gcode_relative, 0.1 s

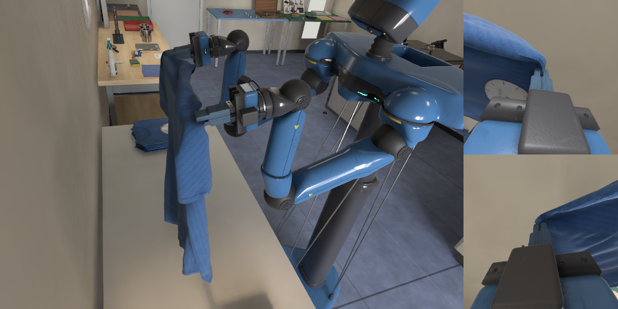R 661 -189 741, 98 0 -18, -18 1 -98, 2. L 661 197 739, 98 0 -18, 18 0 98, 4. Base. Camera 806 724 1061, -32 -74 -60, -94 32 10

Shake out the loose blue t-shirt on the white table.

T1 G91 G1 X0.0 Y0.0 Z0.0 A0.0 B0.0 C0.0 S0.7
T2 G91 G1 X0.0 Y0.0 Z0.0 A0.0 B0.0 C0.0 S2.8
